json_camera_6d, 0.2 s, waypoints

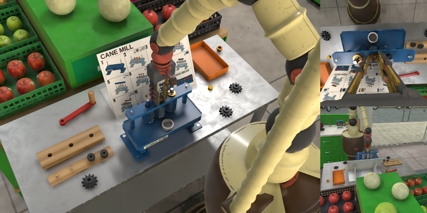R -1 -39 1298, -3 60 80, -85 41 -34, 30. Base. Camera 1233, 3 -60 -80
{"arm": {"position": [-0.001, -0.039, 1.298], "rotation": [0.530, 0.685, -0.499, -0.847, 0.407, -0.342], "gripper": 0.030}, "base": [0.000, 0.000, 0.000]}

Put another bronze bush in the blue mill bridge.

{"arm": {"position": [-0.001, -0.039, 1.298], "rotation": [0.531, 0.685, -0.499, -0.847, 0.407, -0.341], "gripper": 0.044}, "base": [0.000, 0.000, 0.000]}
